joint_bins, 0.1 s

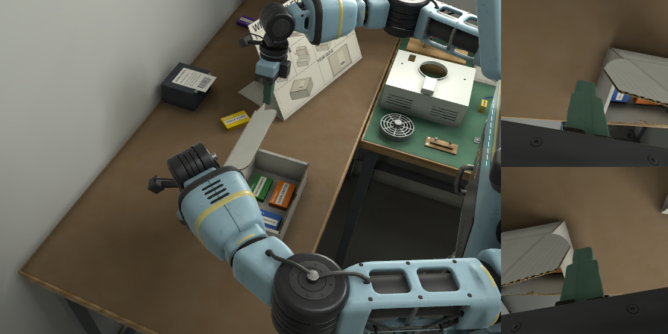R joints 97 29 -88 64 97 -83 34, 583 -194 182, 0 19 -98, 1 -98 -19, 0. L joints 102 33 -98 71 -78 78 -143, 564 203 180, 0 -18 -98, 0 -98 18, 0. Torso joints 511. Base. Camera 277 697 1015, 24 -60 -76, -93 -38 1

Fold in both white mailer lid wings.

128 129 128 129 128 128 129 1 128 128 128 128 128 128 128 1 128 128 128 128
